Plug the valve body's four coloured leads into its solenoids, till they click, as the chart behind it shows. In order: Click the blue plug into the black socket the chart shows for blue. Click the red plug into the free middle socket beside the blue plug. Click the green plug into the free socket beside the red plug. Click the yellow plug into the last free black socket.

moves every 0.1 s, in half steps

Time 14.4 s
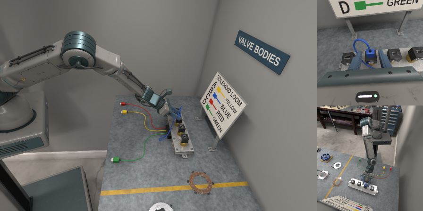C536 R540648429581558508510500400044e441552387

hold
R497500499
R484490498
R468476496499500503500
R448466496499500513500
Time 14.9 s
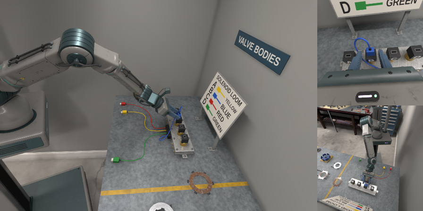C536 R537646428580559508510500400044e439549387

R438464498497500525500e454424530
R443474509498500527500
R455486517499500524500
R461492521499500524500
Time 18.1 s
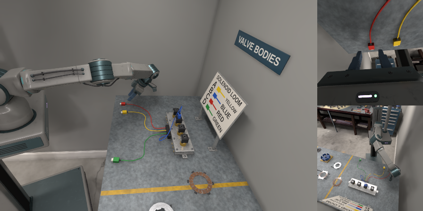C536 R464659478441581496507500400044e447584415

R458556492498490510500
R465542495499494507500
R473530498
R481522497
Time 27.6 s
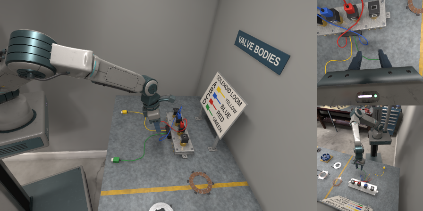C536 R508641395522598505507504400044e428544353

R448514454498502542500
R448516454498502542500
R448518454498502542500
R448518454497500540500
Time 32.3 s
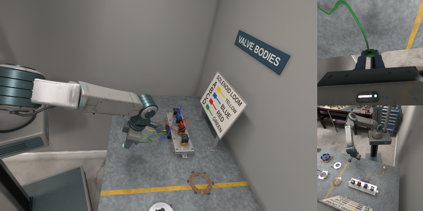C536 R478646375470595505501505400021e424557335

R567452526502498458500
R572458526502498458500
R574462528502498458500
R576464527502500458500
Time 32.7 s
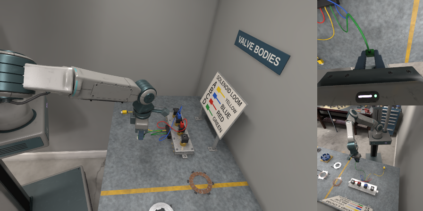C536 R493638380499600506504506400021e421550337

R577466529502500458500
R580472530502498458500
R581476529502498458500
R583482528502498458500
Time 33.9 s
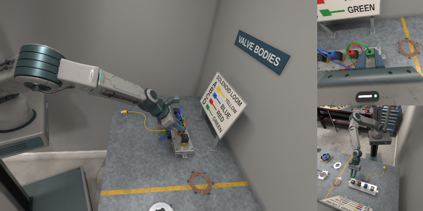C536 R539639394573568508510501400021e431551351

R538536502500500489500
R524522501
hold
hold
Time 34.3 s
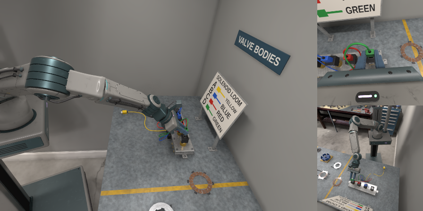C536 R543642394575566508510500401021e435558351

hold
hold
R500506500
R500510500
R501516502
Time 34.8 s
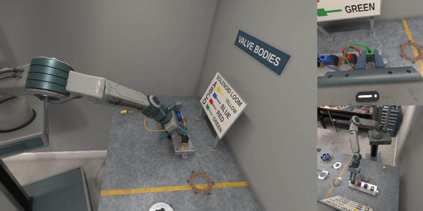C536 R543644394575566508510500400021e435559351

R501518502
R500518500
R499516498
R499514498
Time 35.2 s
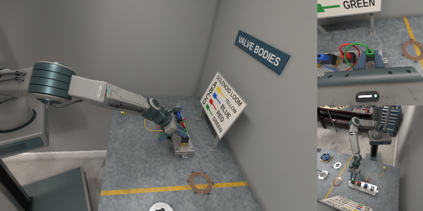C536 R543647394575566508510500401021e436561350

R500518500
R500522500
R500528500
R502530499
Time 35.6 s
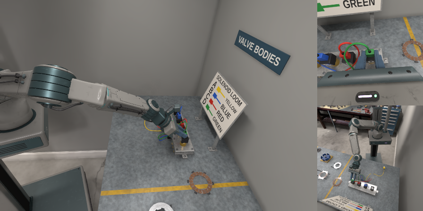C536 R543648394576564508510500401021e436563349

R502536499
hold
hold
R500520500e503508501
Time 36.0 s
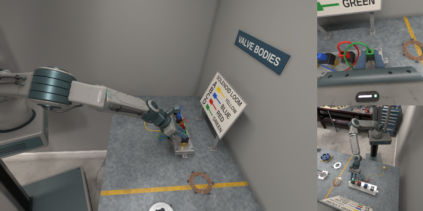C536 R543649394576564508510500401021e436564349

R500512500
R500506500
R500500500
hold
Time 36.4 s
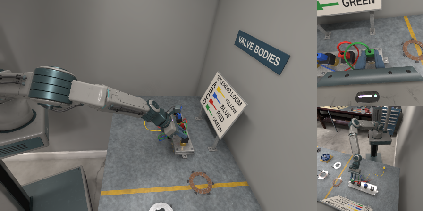C536 R543649394575565508510500401021e436563350

R500498500
hold
hold
hold
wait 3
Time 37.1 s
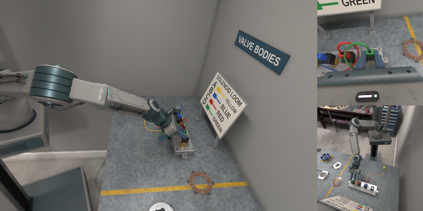C536 R543649394575566508510500400021e436563350

R500496500500500500523
hold
hold
hold
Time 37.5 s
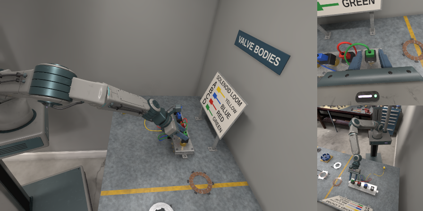C536 R543648394575566508510500400044e436562350

R491494499
R475480497
R454464498499500507500
R436454503497500519500e465412521
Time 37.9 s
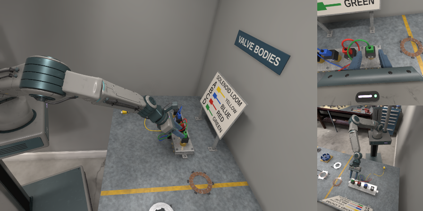C536 R537643393573568507510500400044e433557349

R430456518495500530500e469404545
R427470539494500537500e478424550
R431486557493500540500e494458542
R431498568494498542500
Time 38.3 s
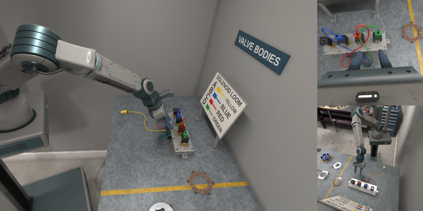C536 R523638401554584503510498401044e429542357

R432504572494498544500
R434508575494498544500
R436510576494498544500
R436510576494498544500
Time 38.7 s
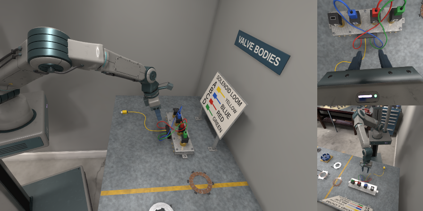C536 R509639416526597501512497401044e432544363

R438512574494498542500
R438514574494498542500
R440516575494498542500
R440518575495498541500
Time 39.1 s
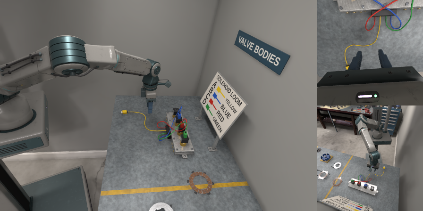C536 R497642431497600496514497401044e439551374

R439518573495500541500
R439520571495500541500
R440522570495498541500
R440528568496498543500
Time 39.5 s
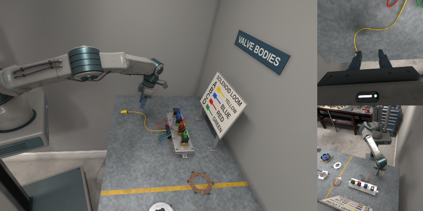C536 R485645445469595493516498401044e445561386

R438532565496498543500
R438538560495500541500
R443542550498500536500
R451550533498500527500
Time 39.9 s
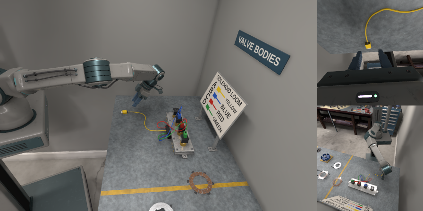C536 R473653457445583491517500401044e449576399

R466540516499500518500
R483522505
hold
hold
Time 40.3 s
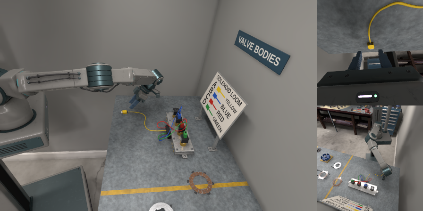C536 R470657458441580490517500401044e450581402

hold
hold
hold
R481524497499492503500
R465548493499488507500
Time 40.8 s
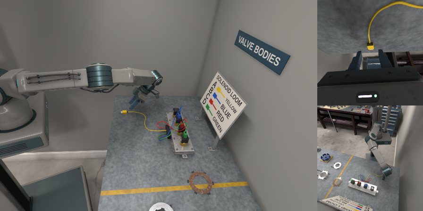C536 R468660458440579488520500402044e450582402

R458556492499488507500
R466546490498492505500
R474532494
R483524496e499502498
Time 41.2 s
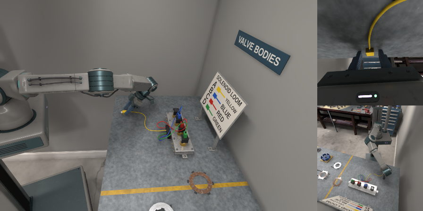C536 R461669456438577484524500403044e450587401

R492510497
R497502499
hold
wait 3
R500502500
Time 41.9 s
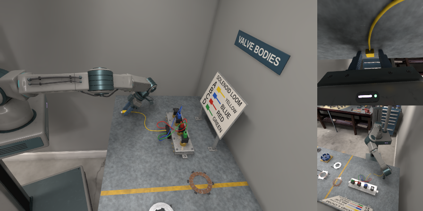C536 R460670456438577484524500403044e450586401

hold
hold
hold
R500500500500500500460
R500500500500500500460
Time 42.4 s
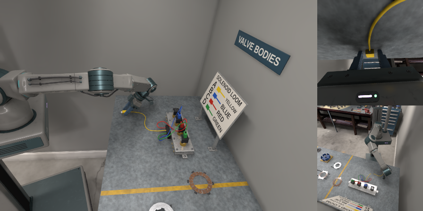C536 R460670456438577484524500403023e450586401

R500500500500500500477
hold
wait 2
R500482500502500495500
R504462500503500486500
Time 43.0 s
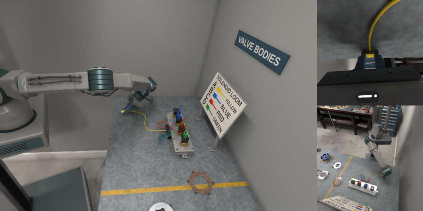C536 R460668456440578485524500403021e450585401

R513442499502500473500
R523436497503502466500
R533432497504502462500
R543434493505502459500
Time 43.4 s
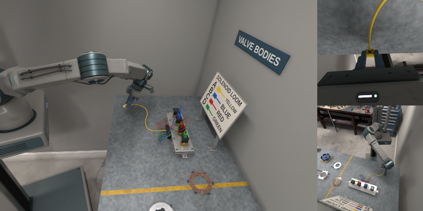C536 R466655455460591487523496403021e448569395

R550438490505502459500
R556444488505502459500
R562448487505502459500
R568452487505502459500
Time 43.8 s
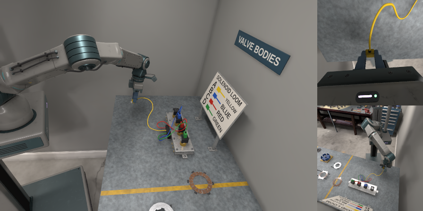C536 R477644453488599490520493402021e442554390

R570456486507502460500
R574460484507502460500
R576462484507502460500
R578466485506504458500
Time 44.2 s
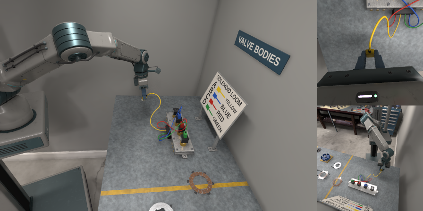C536 R492637450515599495516493402021e437545387

R580472484507504460500
R581476486507502460500
R583482485509502459500
R583486487508502458500
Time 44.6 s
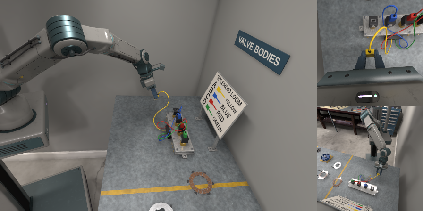C536 R509633447542591500512494401021e435541385

R583494487509502459500
R583502491509502459500
R580514495509502459500
R573524498510500461500
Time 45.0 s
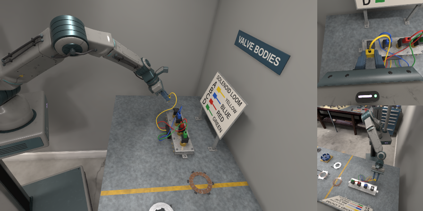C536 R526634445566575504510497401021e435541388

R562532502509500464500
R553538502508500468500
R545538505506500478500
R538534502
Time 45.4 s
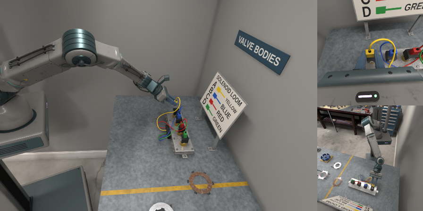C536 R536641446579561508510500401021e441551390

R522520502
R507508501
hold
hold
hold
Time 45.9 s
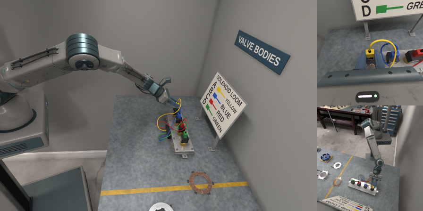C536 R538643446579561508510500401021e442554391

R499504498499502498500
R499508498
R497514499
R499516498e506514493
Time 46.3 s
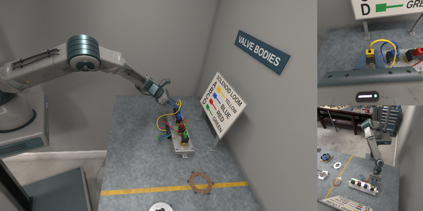C536 R538645446579560507509500400021e443555391

R499516498
R502516499
R500514500
R500516500
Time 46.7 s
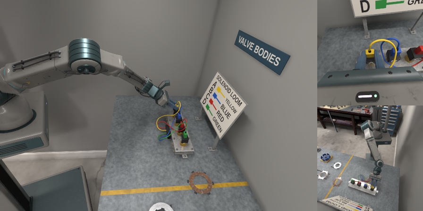C536 R538647446580560507509500400021e444558390

R500522500
R500526500
R500530500
R502532499
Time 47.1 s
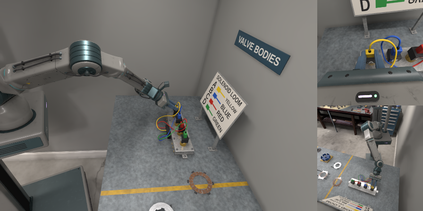C536 R538648446581558508510500400021e444559390

R499528498
hold
hold
R500518500
R500510500
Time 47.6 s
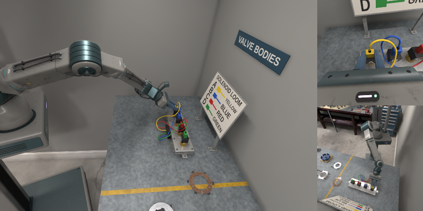C536 R538648446581559507509500400021e444559390

R500504500
R500498500
hold
hold
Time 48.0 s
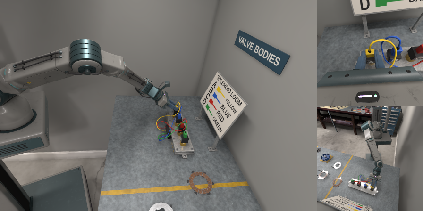C536 R538648446579560507509500400021e444558391

hold
hold
R500498500500500500523
hold
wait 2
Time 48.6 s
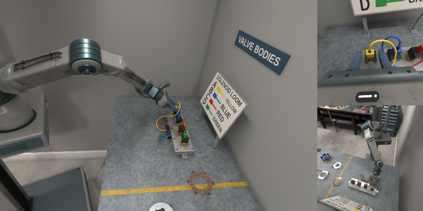C536 R538648446579560507509500400044e444558391

R493494499
R480484498e493482488
R461470495e485466480
R441458494e474446478
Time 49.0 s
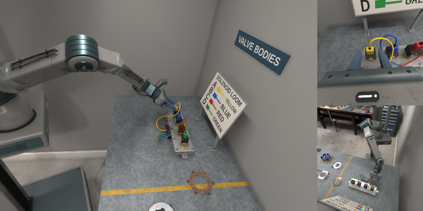C536 R533644445580560507509500400044e442554389

R430448492e466434480
R423444493e460430482
R430448492e459434485
R439454493e461444490
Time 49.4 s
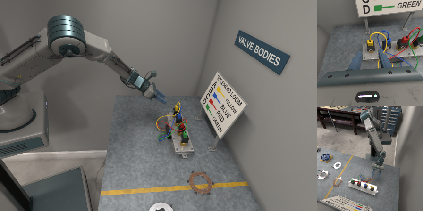C536 R518633444580560507509500400044e435541385

R457468496e471460493
R478484498
hold
hold
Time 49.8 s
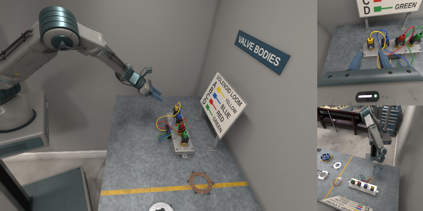C536 R514630444580560507509500400044e431536384

hold
hold
hold
hold
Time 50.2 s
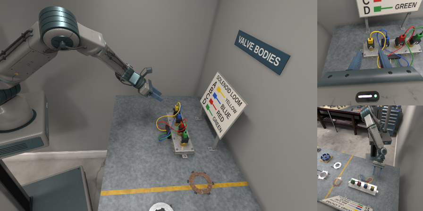C536 R514630444580560507509500400044e431536384

hold
hold
hold
hold
